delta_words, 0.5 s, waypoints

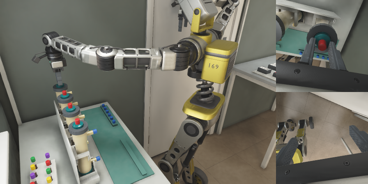R 300 277 1405, 2 100 7, 47 -7 88, 110. L -385 446 920, 0 100 0, -47 0 88, 28. Base. Camera 1503, 0 48 88, 100 -1 0

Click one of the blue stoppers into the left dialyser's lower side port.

R right 0 L right 32 up 41 away 18 tipaway 0 B500500500
